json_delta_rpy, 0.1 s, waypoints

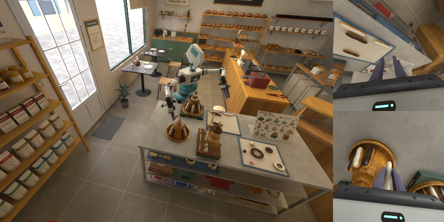R 458 -662 139, 20 20 -96, -69 72 0, 24. L 633 119 221, 63 -7 -78, 10 99 0, 31. Base. Camera 1284 -1492 1202, -58 50 -64, 62 78 5

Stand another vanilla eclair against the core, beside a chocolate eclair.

{"right": {"position": {"x": 2.2, "y": -36.4, "z": -19.4}, "rotation": {"roll": 3.1, "pitch": -3.7, "yaw": -22.0}, "grip": 0.16}, "left": {"position": {"x": 0.1, "y": 0.1, "z": -0.1}}, "base": {"forward": 0.0, "left": 0.1, "turn_left": 0.0}}
